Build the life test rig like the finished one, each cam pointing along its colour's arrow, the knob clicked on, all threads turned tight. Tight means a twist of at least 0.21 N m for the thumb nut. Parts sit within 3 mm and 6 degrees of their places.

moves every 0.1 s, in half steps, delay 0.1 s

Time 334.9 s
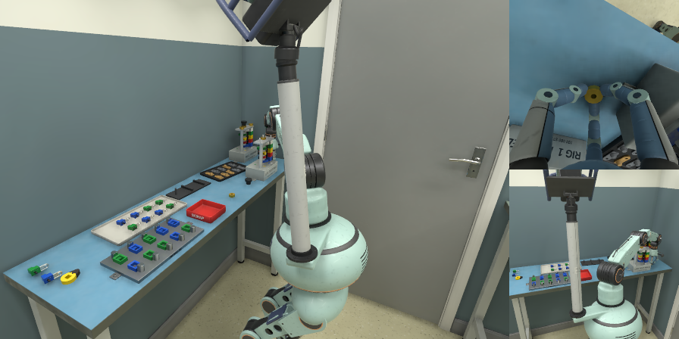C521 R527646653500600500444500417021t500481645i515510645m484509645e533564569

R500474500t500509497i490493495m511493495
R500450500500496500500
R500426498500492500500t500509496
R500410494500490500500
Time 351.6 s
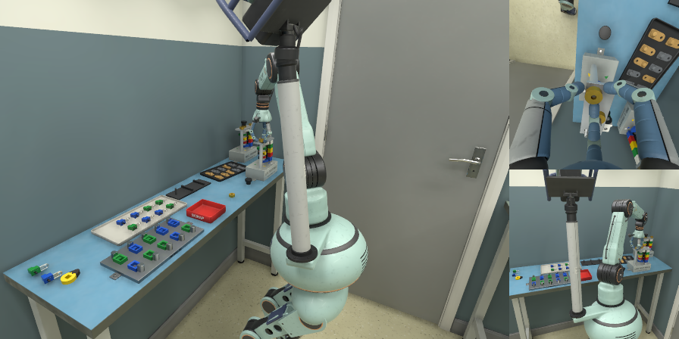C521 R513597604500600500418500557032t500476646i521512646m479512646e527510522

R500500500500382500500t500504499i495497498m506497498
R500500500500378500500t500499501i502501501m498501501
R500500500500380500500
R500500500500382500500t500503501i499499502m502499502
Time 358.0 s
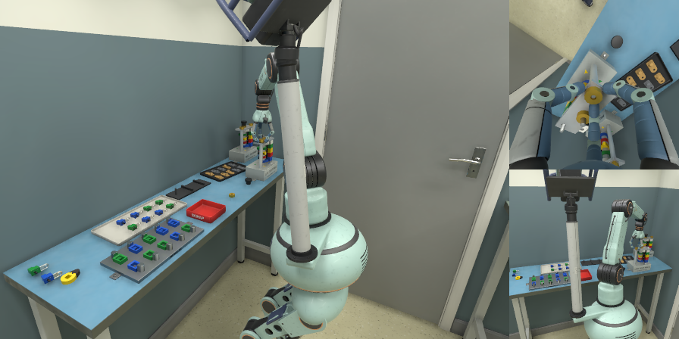C521 R513597604500600500401500514032t500475646i521512646m479512646e527510522

R500500500500382500500t500505498i494497498m506497498
R500500500500380498500t500503501i499499502m501499502
R500500500500382498500i498499501m502499501
R500500500500380500500t500497501i499499501m501499501
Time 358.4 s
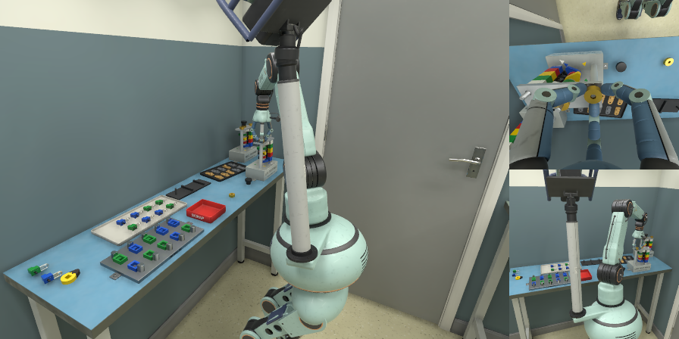C521 R513597604500600500427500432026t500479647i518511646m482510646e527510522

R500500500500382500500i496498500m503498500
R500500500500390500500m504498500
R500500500500434500500t500507498i495497497m506497497
Rt500513496i489492494m511494494
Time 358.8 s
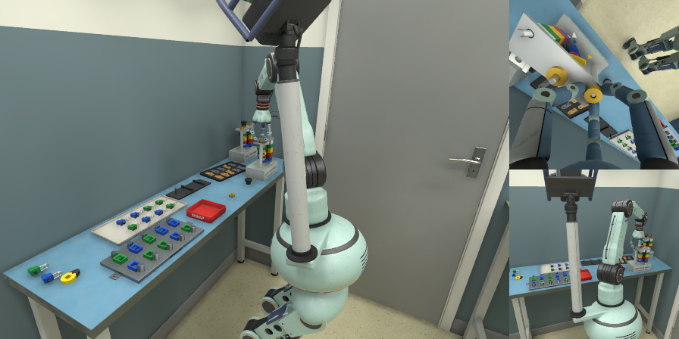C521 R513597603500600500490500400024t500477646i515511647m484509646e527510522

Rt500516494i486489490m514492491
R500500502500512500500t500511496i488491493m511493494
R500498500500554500500t500508497i491492494m508494495
R500498500500598500500i491492495
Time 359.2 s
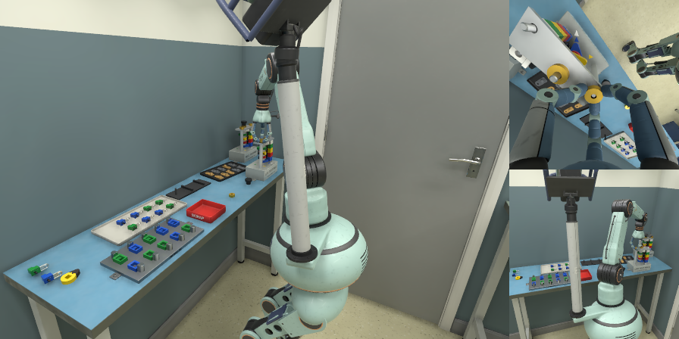C521 R513597604500600500475500403021t500480646i515511646m486509645e527510522

R500498500500616500500t500510496i489492494m509493495
R502498500500618500500t500511496i487491493m511492494
R502498500500618500500t500512495i486490492m513491493
R502498500500622500500
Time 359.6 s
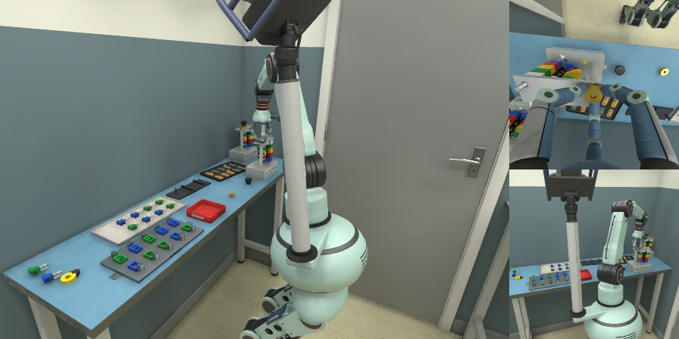C521 R513597604500600500410500457021t500480646i514511646m485509645e527510522

R502498498500620502500m513491492
R502498498500618502500i486490492
R502498498498620500500
R500498496498620500500
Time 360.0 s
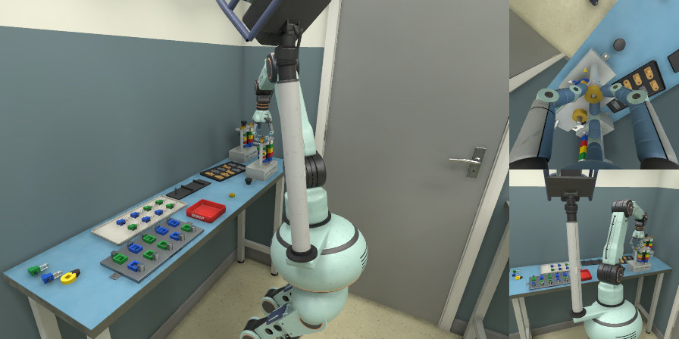C521 R513597604500600500410500544021t500480646i514511646m486509646e527510522

R500498496500618500500
R500498496500618500500
R500498496500618502500
R500498496500620502500
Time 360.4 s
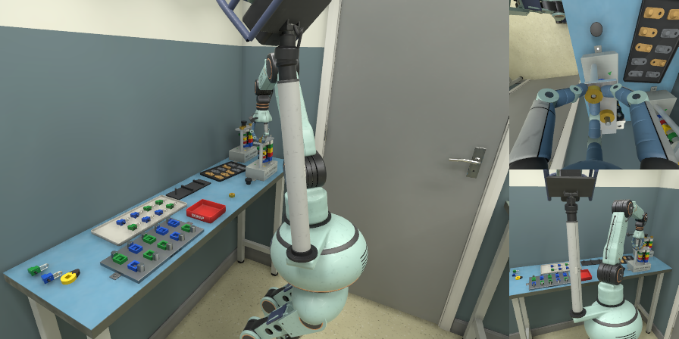C521 R513598604500600500477500597021t500481646i514512646m485510646e527510522

R498498496500620500500
R498498496500620500500
R498498496500618500500
R498498498500620500500
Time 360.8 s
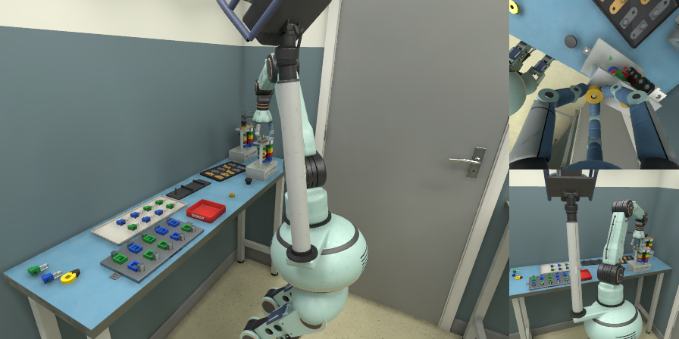C521 R513598604500600500562500579021t500481646i514512646m486510646e527510522

R496498498502620500500
R496498498502620500500
R498498498500620502500
R498498500500622502500
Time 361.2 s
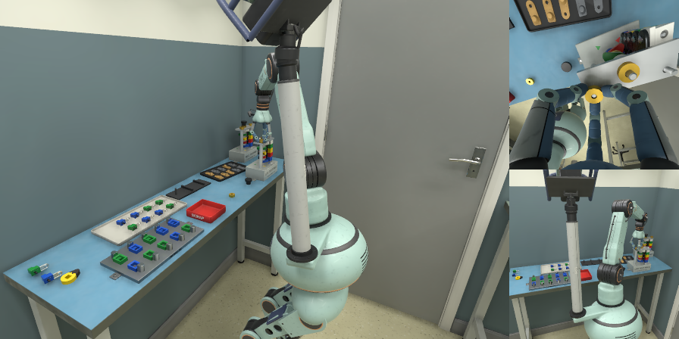C521 R513598604500600500600500501021t500481646i514512646m486510645e527510522

R498498500500620500500
R498498500500620500500t500508496i490493494m509493495
R498498500500622500500t500502499i497498499m503498499
R498498500500610500500t500499500i501501500m499501500
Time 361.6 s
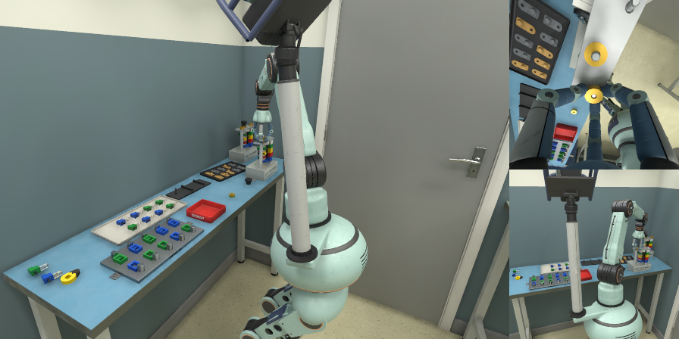C521 R513598604500600500563500422022t500480646i515512646m486510646e527510522

R498498500500564500500t500497500i503502500m497502500
Rt500495500i505503500m494502500
Rt500491500i508503500m491503500
R500500500500500498500t500494500i507502500
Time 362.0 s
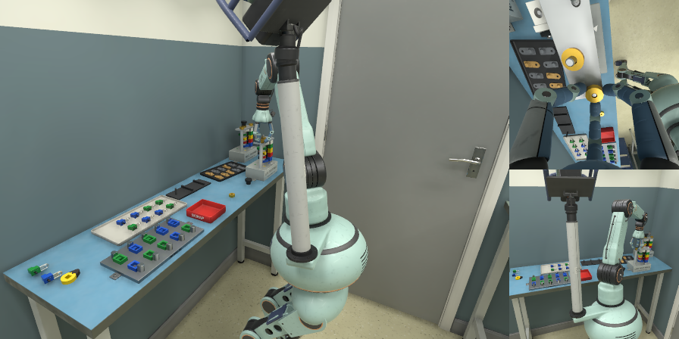C521 R513597604499600500539500408032t500475646i520515646m481512646e527510522

Ri505500500
R500500500500500500500
R500500500500488500500
R502500500500446500500
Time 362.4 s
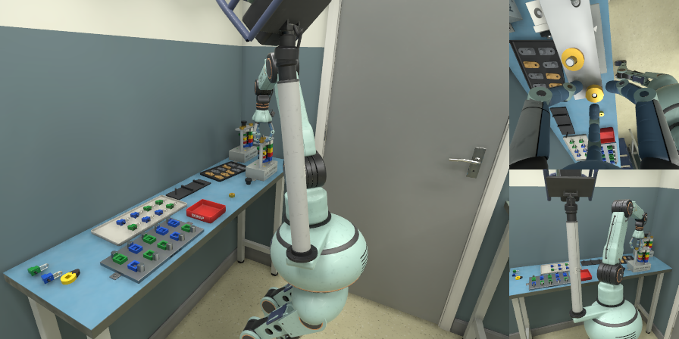C521 R513597604500600500542500409041t500472646i524515646m476515646e527510522

R500500500500402500500
R500500500500384500500
R500500500500382500500
R500500500500382500500
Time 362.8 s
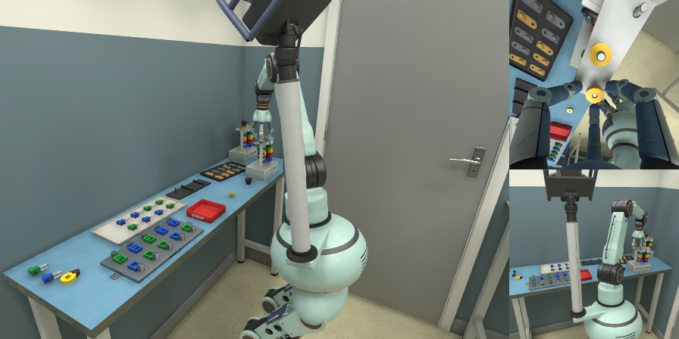C521 R513597604500600500594500466041t500472646i524514646m476515646e527510522

R500500500500382500500
R500500500500380500500
R500500500500380500500
R500500500500382500500
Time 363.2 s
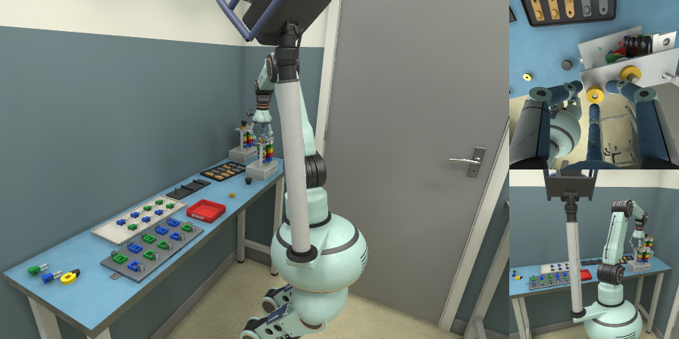C521 R513597604500600500585500552041t500472646i525514646m476515646e527510522

R500500500500382500500
R500500500500380500500
R500500500500380498500
R500500500500378498500
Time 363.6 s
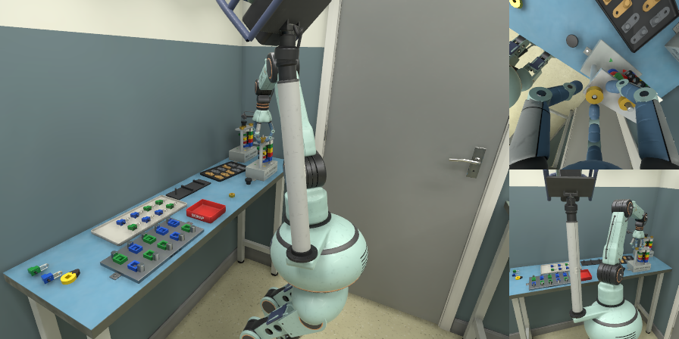C521 R513597604500600501513499599041t500472646i525514646m476515646e527510522

R500500500498382500500t500504500i497498500m503498500
R500500500498380500500t500505498i492495497m506496498
R500500500500380500500t500503500i497498500m503498500
R500500500500378500500t500506498i491495497m508495497
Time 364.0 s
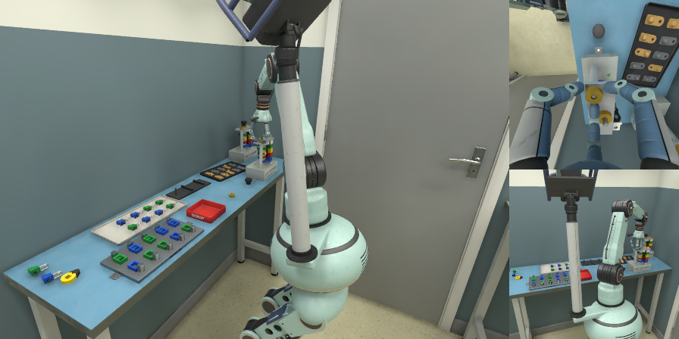C521 R513597604500600500431500572031t500476645i520511645m480512645e527510522

R500500500500382500500t500514495i483490492m517490492
R500500500500380500500t500502500i496497499m504497499
R500500500500380500500t500495503i506503503m496502503
R502500500500382500500t500494503i508504503m494504503
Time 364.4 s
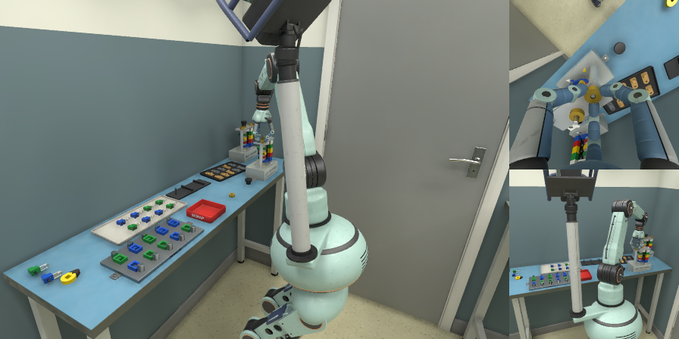C521 R513597604500600500400500492025t500478645i516510645m482510645e527510522

R502502500502380500500t500501500i499498500m502500500
R500500500502382500500t500513494i484490492m516491492
R498500500500378498500t500522489i472484483m527485484
R500500500500378498500t500498501i502501501m498501501
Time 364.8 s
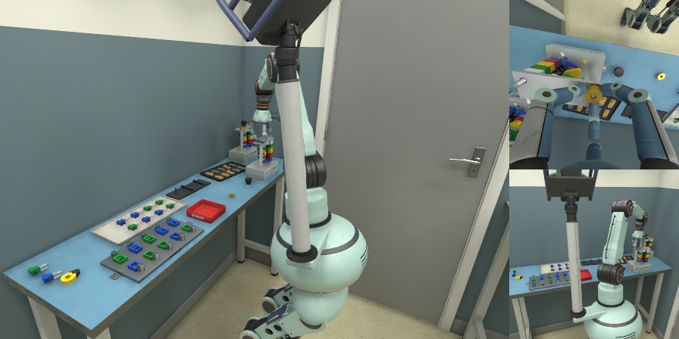C521 R513597604500600500444500417021t500480645i515509645m485509644e527510522

R500498500500394500500t500506498i492495496m507496497
R500498500500434500500t500515494i482489489m517490490
R498500502500476500500t500521489i475484482m525486483
Ri476484483m524486484
